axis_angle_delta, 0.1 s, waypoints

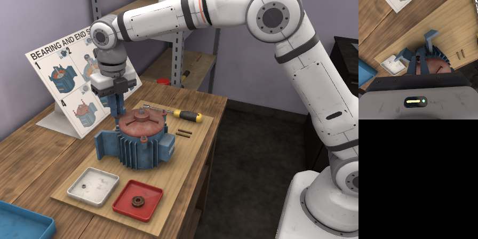R 671 99 153, -1 0 -100, -36 -93 0, 9. Camera 227 622 602, 35 -74 -57, -89 -46 5

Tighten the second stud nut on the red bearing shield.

position: 0.0 0.0 0.1; rotation: -0.03 0.00 -1.00 17.9; gripper: 0.0
